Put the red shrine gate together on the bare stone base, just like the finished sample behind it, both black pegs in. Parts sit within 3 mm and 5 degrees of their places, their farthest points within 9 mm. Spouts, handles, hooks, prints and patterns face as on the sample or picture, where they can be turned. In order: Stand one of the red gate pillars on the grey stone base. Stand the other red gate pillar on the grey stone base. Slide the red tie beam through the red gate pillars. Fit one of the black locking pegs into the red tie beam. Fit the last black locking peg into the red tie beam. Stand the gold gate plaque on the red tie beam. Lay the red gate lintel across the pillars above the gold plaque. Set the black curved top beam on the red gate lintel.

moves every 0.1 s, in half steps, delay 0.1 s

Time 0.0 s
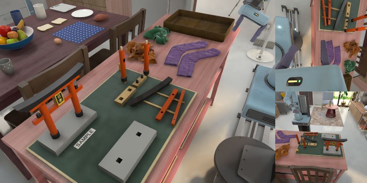C541 R596589435450579465414458528072e675501414

hold
B500504500
B500515500
B500530500
B500543500
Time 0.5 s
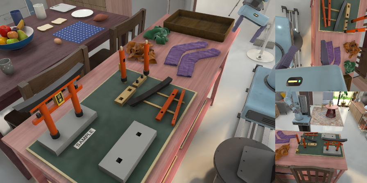C541 R594589432450579465414458528072e674501412

B500552500
B500557501
B500556501
B500551500
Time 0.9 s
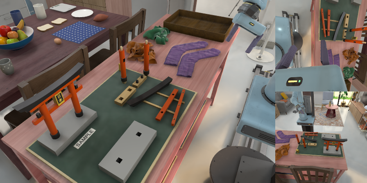C541 R581589412450579465414458528072e662501394

B500541500
B500529500
B500516500
hold
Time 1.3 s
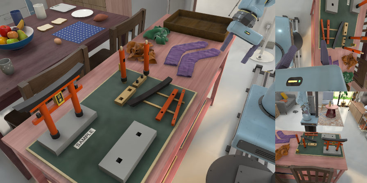C541 R573589398450579465414458528072e653501377

hold
hold
hold
hold
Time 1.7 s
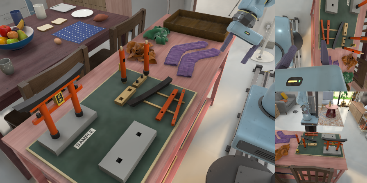C541 R573589398450579465414458528072e652501377

R496502504500502500497
R482514522498512498500
R464526542493524495492
R446534564491536493500
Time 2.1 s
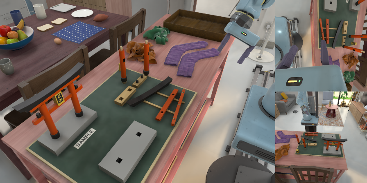C541 R570591401449579467415459534067e650501378

R436538579489546495494
R435536587487550495500
R435534591487552495494
R437530591486552499500
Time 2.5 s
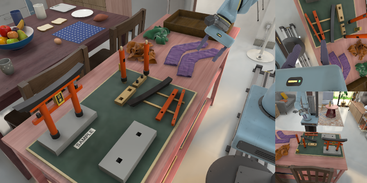C541 R557599418443579479430467564056e632500390

R438528593484554502494
R438530593484556502500
R437532591482556504496
R437534589481556508500
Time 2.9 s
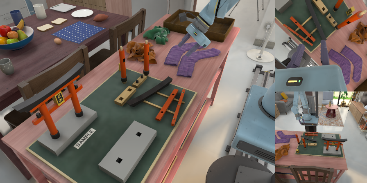C541 R543606438437578494462476589046e616504402

R437540587479558508500
R434548581477558510500
R435552573477556512500
R442554560483542510500
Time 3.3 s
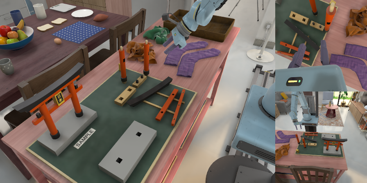C541 R529616456433573509504492600044e600512414

R451550545489526507500
R459544534
R467536526
R481520512500500502500
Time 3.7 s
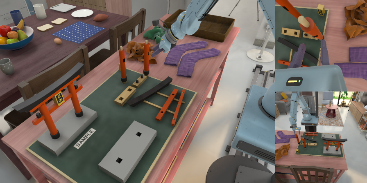C541 R520626466432572515521499598044e587523421

R492508503
hold
hold
hold
R488514501500500500497
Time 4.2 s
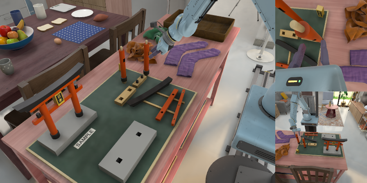C541 R518628467431571515521500598044e584525423

R474528503500500502493
R468538503
R470536505500500500496
R476528503
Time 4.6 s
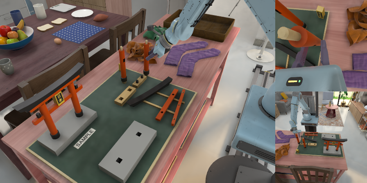C541 R514633467431571515521500598037e579530424

R482518498
R490508497
hold
hold
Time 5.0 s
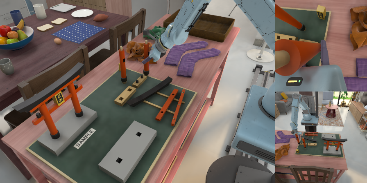C541 R509638467431571515520500598034e575534425

R502500500500502500467
hold
R500500500
hold
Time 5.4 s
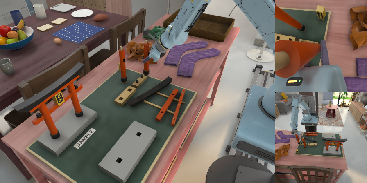C541 R510638467431571515521500598025e575534425

hold
hold
R500472498
R499446492500498500500
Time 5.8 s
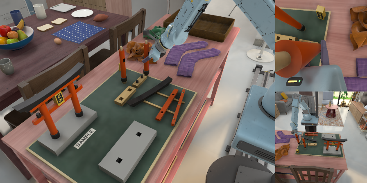C541 R509638467431571515521500598024e575534425

R494440466500490502500
R485452437500480500500
R476466410500474500500
R477474394500472500500
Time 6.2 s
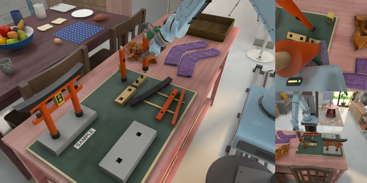C541 R507626458430571509511499599024e581527421

R474484386500470500500
R476490386500468500500
R476492390500468500500
R476494390498470500500
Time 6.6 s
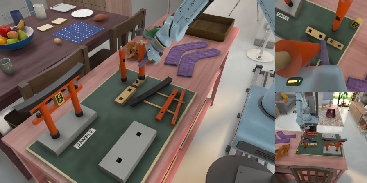C541 R502622434430571493489499599024e582523413

R476498386498468500500
R476500386500468500500e488502481
R476500386500468500500
R478500388500470500500
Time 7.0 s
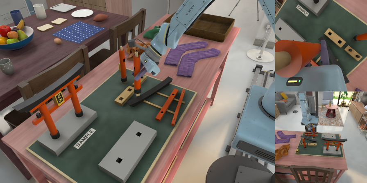C541 R496622409433571476466499594024e580522408

R478500388500470500500
R478498388500470500500
R476500388498468500500
R478500388498468500500
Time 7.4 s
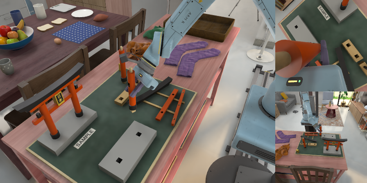C541 R491622384441571461445499584024e576524402

R478500390500470500500
R478498388500470500500
R478500388500468500500
R478500392500470500500
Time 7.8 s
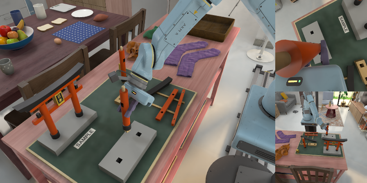C541 R486622360451571449427500569024e569528394

R481504395500472500500
R483508411500476500500
R488522443498484500500
R495532474498492500500
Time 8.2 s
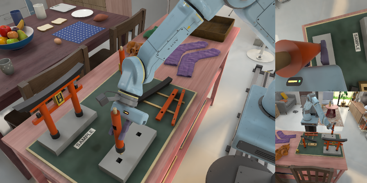C541 R482624339463571440415500553024e563534383

R499524494
hold
hold
R500500500
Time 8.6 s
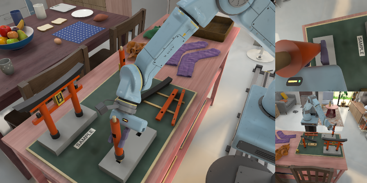C541 R481628337464570439414500551024e560538383

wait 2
R498502500
R496506502502500500500
R494508503
R494510503
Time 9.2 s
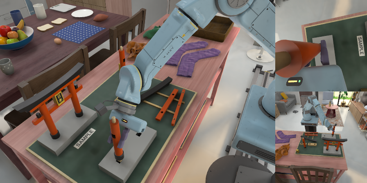C541 R481629337464571440414500551024e559538382

R496510502
R498510500
R500510500
R500512500
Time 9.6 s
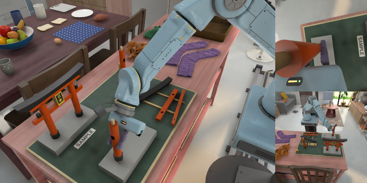C541 R480631337464571440414499551024e558540383

R500512500
R500512500
R502512500
R500512500
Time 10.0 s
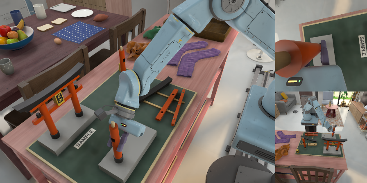C541 R480634337464571440414500551024e557542383

R500510500
hold
hold
R500502500500500500518
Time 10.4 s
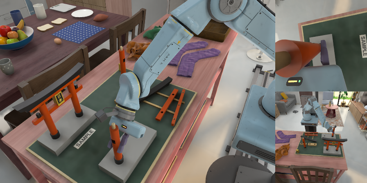C541 R480635337464571440414499551024e556543384

hold
hold
hold
hold
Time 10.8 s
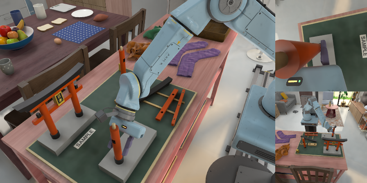C541 R480635337464571440414500551042e556543384

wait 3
R496496504
R495492513
R503478524
R514464539500502500500
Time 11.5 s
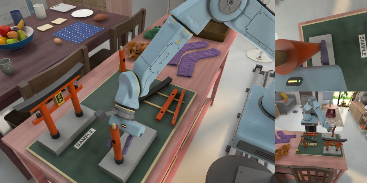C541 R480635339464571440414499551042e556543384

R525462564500508500500
R529470587500516500500
R531480601500522500500
R531488603500526500500
